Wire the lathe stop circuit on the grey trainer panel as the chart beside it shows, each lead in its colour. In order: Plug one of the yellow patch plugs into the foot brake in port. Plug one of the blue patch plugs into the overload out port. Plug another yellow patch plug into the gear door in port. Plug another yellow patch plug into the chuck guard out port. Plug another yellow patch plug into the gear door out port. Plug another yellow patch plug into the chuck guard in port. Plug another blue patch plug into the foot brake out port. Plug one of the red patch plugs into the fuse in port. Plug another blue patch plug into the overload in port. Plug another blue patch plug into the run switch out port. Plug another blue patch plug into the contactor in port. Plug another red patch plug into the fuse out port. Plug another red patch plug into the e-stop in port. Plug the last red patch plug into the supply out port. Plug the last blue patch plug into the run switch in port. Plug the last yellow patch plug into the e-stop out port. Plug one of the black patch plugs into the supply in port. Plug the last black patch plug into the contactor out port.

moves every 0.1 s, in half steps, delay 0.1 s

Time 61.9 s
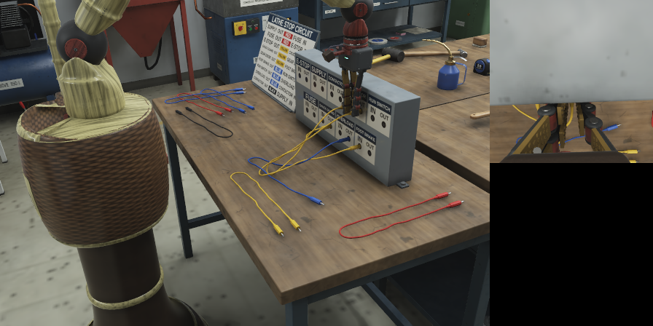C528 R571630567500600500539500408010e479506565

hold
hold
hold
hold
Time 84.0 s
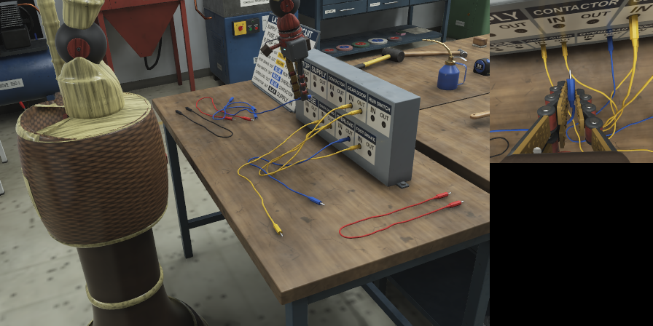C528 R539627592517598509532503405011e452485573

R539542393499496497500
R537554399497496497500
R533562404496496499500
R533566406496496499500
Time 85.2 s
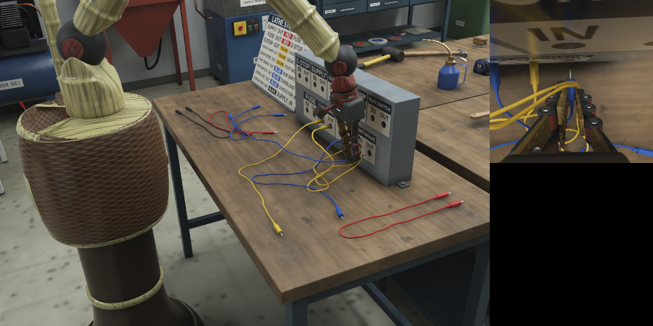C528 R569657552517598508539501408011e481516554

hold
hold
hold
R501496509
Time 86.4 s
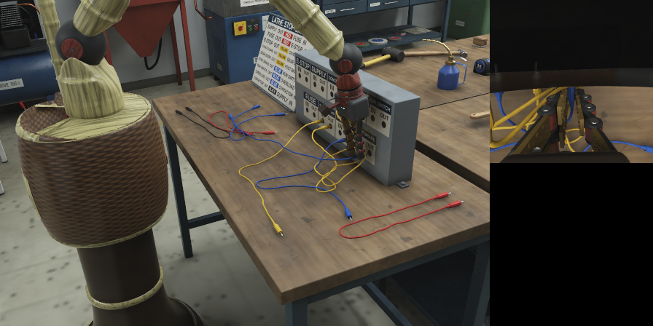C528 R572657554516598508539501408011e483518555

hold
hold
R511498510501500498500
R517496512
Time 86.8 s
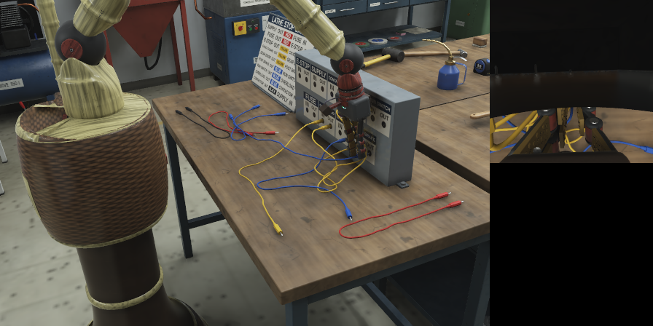C528 R573657554517598508539501408011e483518555

R519496513501500496500
R522496516
R521496513
hold
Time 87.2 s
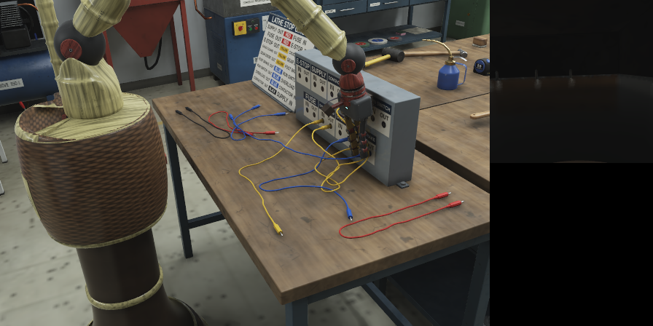C528 R575657555517598508539501408011e485520556

R508496509
R503498505498500499500
R499498504
R497498503
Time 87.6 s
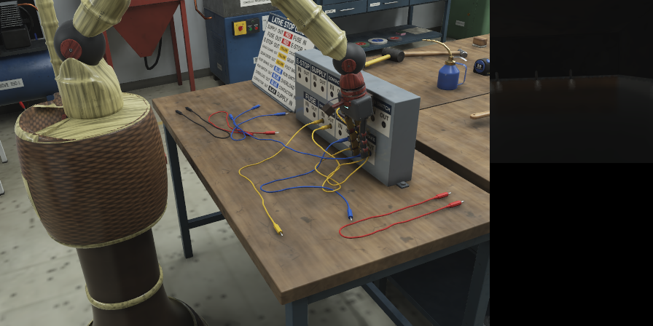C528 R575657555517598507539500408011e484520556

hold
hold
R496498505
Re518502502
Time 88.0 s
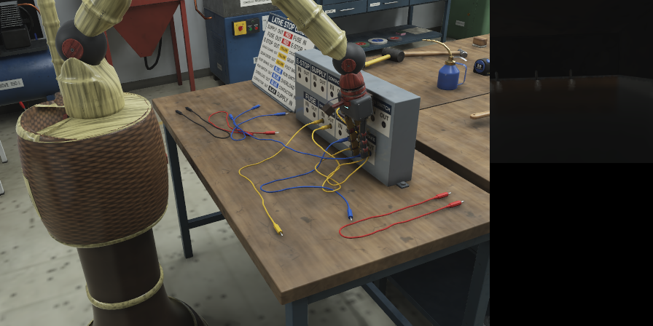C528 R575657555517598508539500408011e484519556

hold
hold
R499498504499500502515
hold
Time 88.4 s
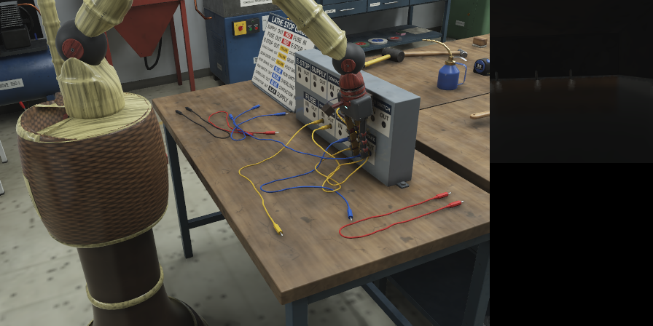C528 R575657555518598507539500408011e484518556

R498500506
hold
hold
hold
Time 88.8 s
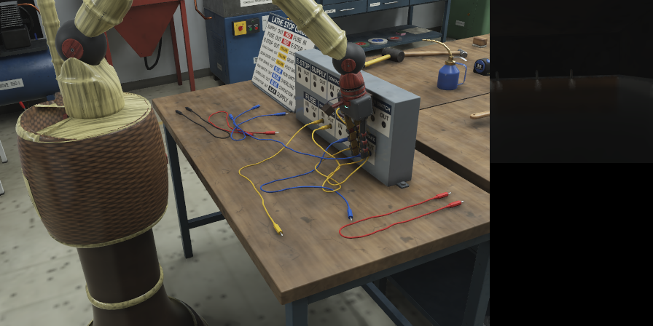C528 R575657555517598507539500408016e485518556

hold
hold
hold
hold
R497484503
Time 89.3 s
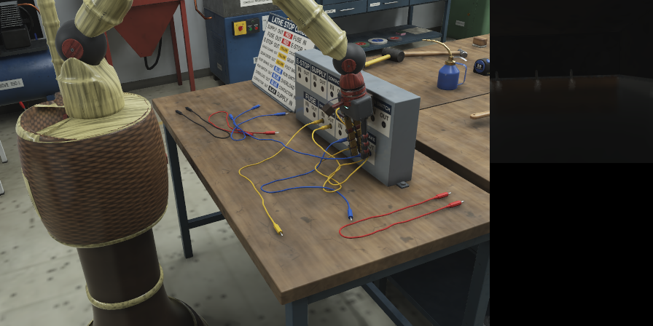C528 R575657555517598508539500408025e485518556

R493468502
R491460501
R487462500
R489474501
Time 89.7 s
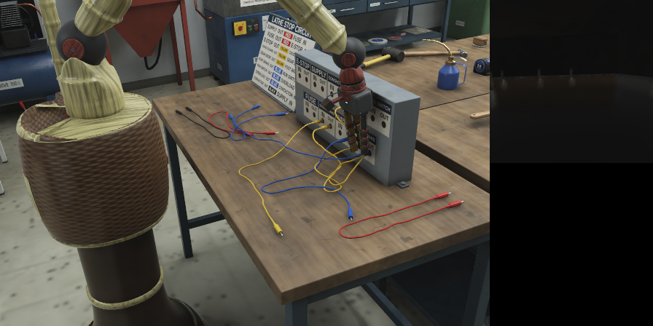C528 R574652555517598507539500408025e483515556

hold
hold
hold
hold
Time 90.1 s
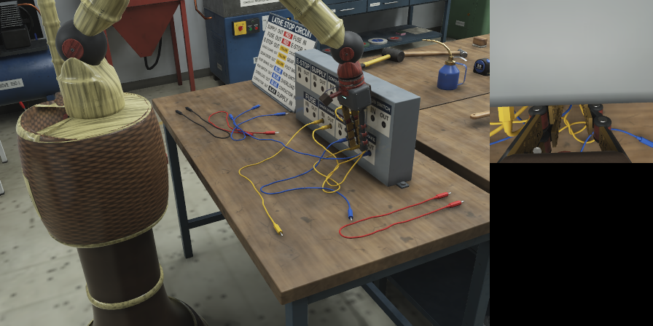C528 R573650555517598507539500408026e481513556

hold
hold
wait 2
R497496503
hold
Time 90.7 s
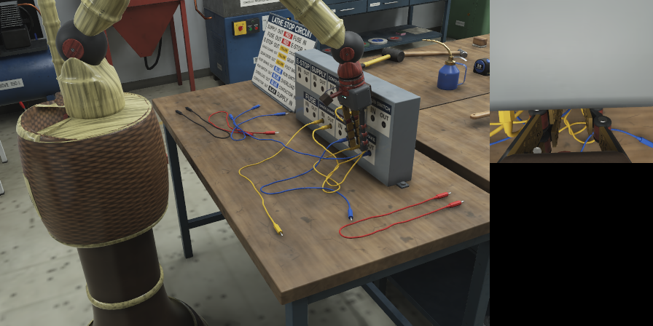C528 R573650555517598507539500408026e481513556

hold
hold
R473492491
R445490480
R414484466
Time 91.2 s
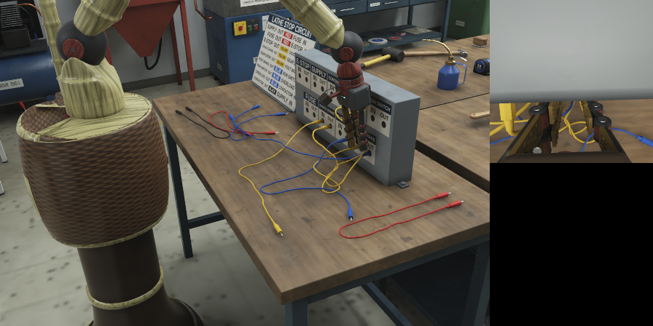C528 R572650554517598507539500408026e480511556

R397476456
R393458455
R397444460
R399436480
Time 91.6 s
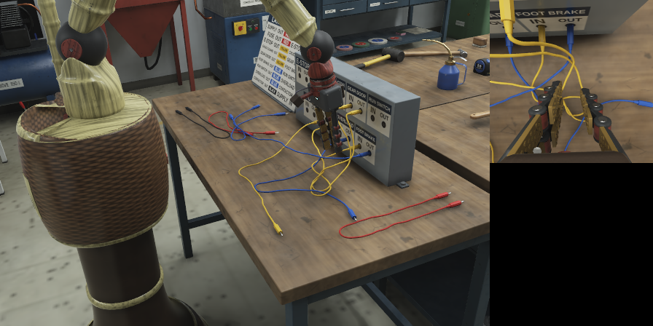C528 R551644546518598507539500408026e468499551

R402440504499502504500
R416462551498504506500
R432488592498504508500
R444504614498504508500
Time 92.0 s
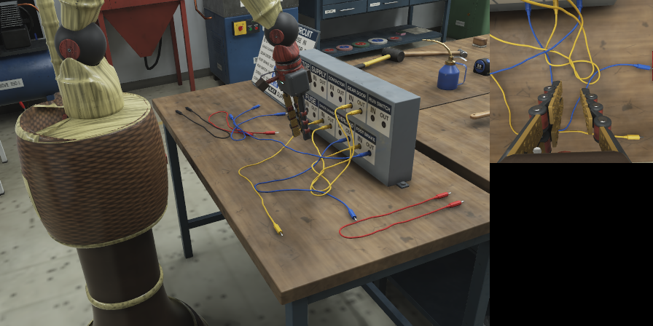C528 R531633547517598507537500407026e451485553

R449508618500506506500
R448508615500506506500
R446506615500504506500
R446504615501504504500
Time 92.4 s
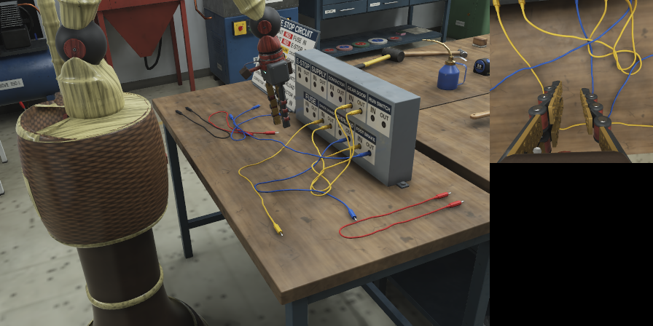C528 R520635572513599504534499406026e447483566

R447506617501506504500
R449506618501506504500
R450506616501504504500
R450508616502504507500
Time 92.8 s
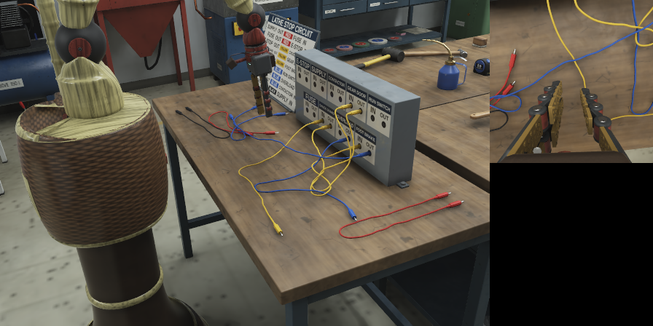C528 R509637597511599502530499405026e444482579

R448508615502506507500
R449506612
R453506607501504504500
R461504588503504505500
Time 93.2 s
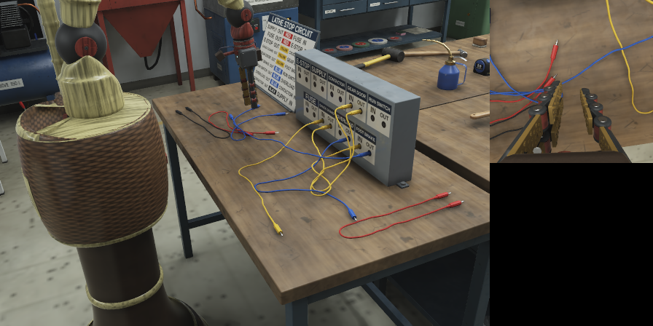C528 R498639622508600501526499404026e441484592

R471502562
R486498531503502503500
hold
hold
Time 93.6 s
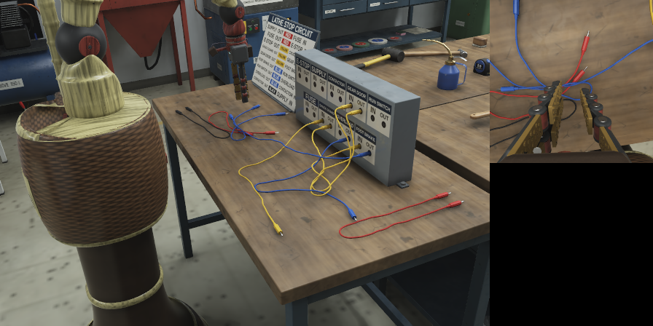C528 R492640637505600501524499403026e439485599

hold
R498498499
hold
hold
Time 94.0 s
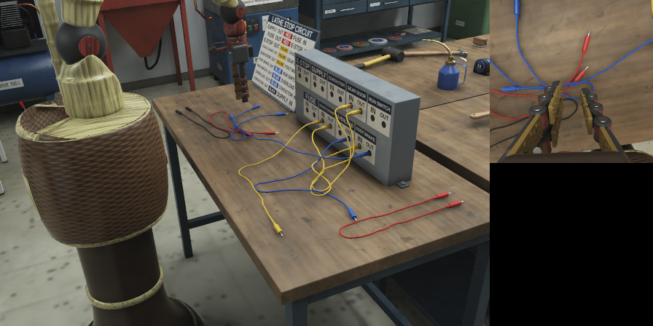C528 R492640637505600501524500403026e439485599

hold
R501496496
R502498494
R500498494
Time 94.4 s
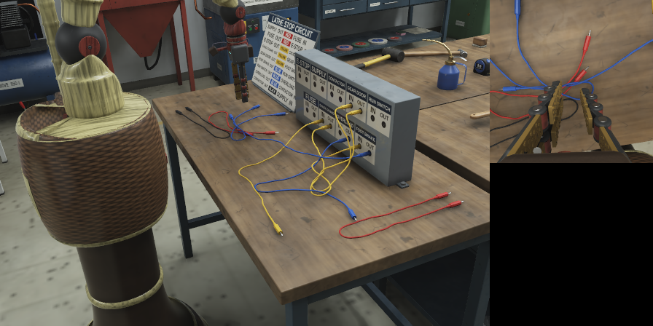C528 R492640637505600501524500403026e440486599

hold
hold
R517508493504508495500
R537522489505518491500
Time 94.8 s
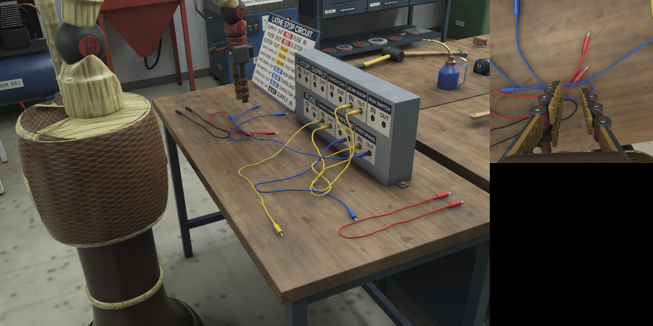C528 R492640637505600501524500403026e440486599

R557536485508526488500
R569542482509532484500
R560536484509528486500
R544524489506522487500
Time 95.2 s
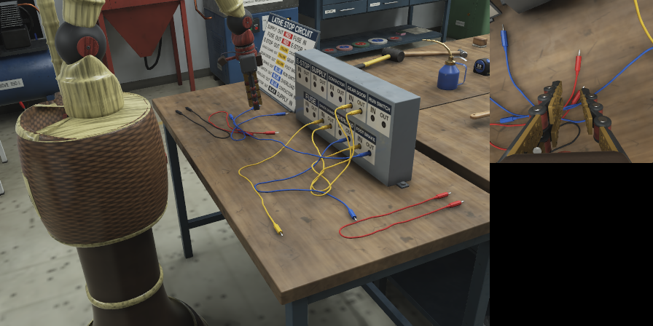C528 R504648634513599505506504400026e447491599

R522512490
R506500496501504496500
hold
hold
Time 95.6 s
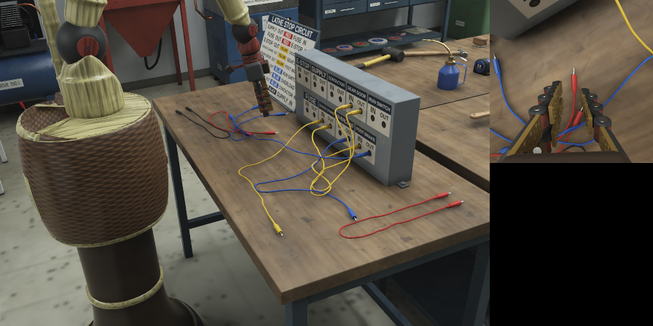C528 R510652633519598506496507400026e450494599

R494516498
R489536496
R487556496
R492562498
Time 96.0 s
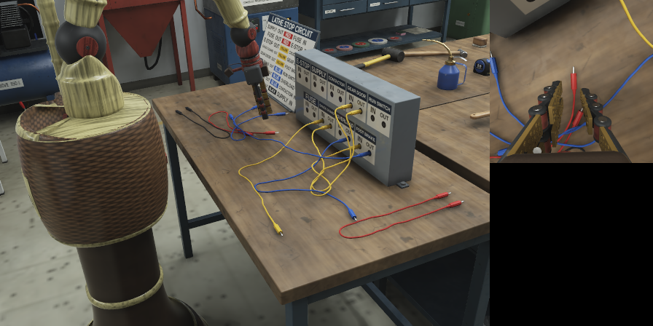C528 R509656633519598506496507400026e451497601

R503558497
R514544496
R514530496
R505518497
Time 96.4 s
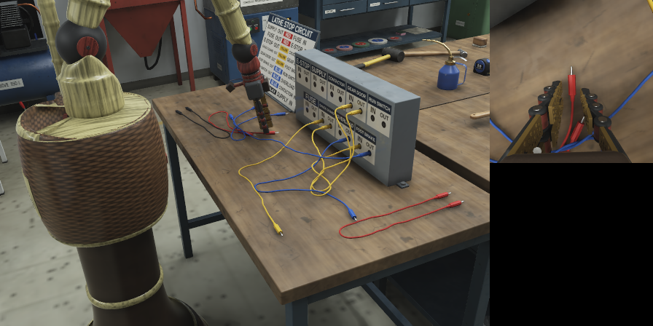C528 R510669633519598506496506400026e457507604

R499506497
hold
hold
R497504497500500500490
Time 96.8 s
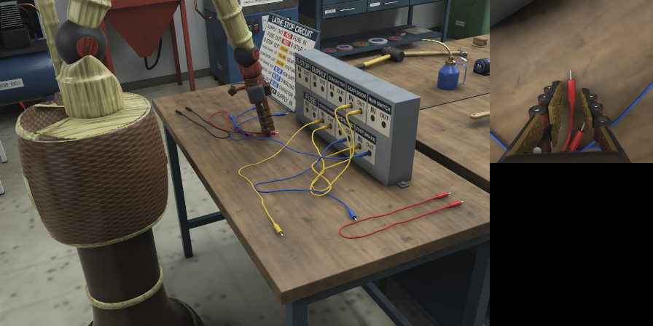C528 R511671632520598506496507400026e458509604

R499504497500500500490
R499504497500500500490
hold
hold
R497504497501500498490
